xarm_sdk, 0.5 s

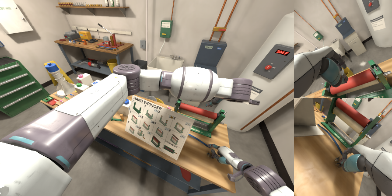R 396 -398 10, 4 1 -100, 100 7 5, 0, tips 45 96 117, 41 138 149, 7 50 81. L 636 -301 277, 14 9 -99, -98 13 -13, 25, tips 21 -35 153, 34 -81 155, 9 -81 155. Base. Camera 142 14 727, 71 12 -69, 16 -99 0
right.set_servo_cartesian([395.5, -397.8, 9.9, 177.4, -0.7, 94.2])
right.set_gripper_position(0)
right.move_thumb(44.6, 96.1, 116.8)
right.move_index(40.9, 137.8, 148.9)
right.move_middle(7.5, 49.8, 80.5)
left.set_servo_cartesian([636.4, -301.1, 277.4, -172.3, 6.0, -96.5])
left.set_gripper_position(180)
left.move_thumb(21.2, -35.3, 153.2)
left.move_index(34.0, -80.8, 154.7)
left.move_middle(9.2, -80.9, 154.5)
base.move(0.0, 0.0, 0.0)

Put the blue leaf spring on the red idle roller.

right.set_servo_cartesian([389.3, -455.1, 7.5, 178.0, -0.4, 93.9])
right.move_thumb(44.5, 96.1, 116.7)
right.move_index(38.8, 134.9, 150.8)
right.move_middle(7.5, 49.5, 80.7)
left.set_servo_cartesian([636.3, -301.5, 277.7, -172.3, 5.9, -96.7])
left.set_gripper_position(182)
left.move_thumb(21.4, -35.0, 153.2)
left.move_index(33.9, -80.9, 154.7)
left.move_middle(9.2, -81.0, 154.5)
base.move(0.0, 0.2, 0.0)
